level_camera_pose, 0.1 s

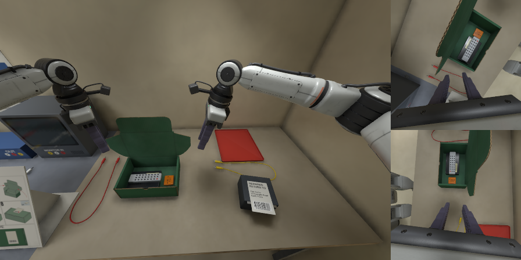R 24 346 362, -26 96 -1, 7 3 100, 40. L -346 349 347, 1 100 -1, 63 -2 -78, 40. Base. Camera 572, 0 62 78, 100 0 0
R506586341474596499507503600040 L414587337501600499563498422040 B500500500

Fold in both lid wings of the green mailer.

R503586347468595498500502600040 L411584344500600499538499407040
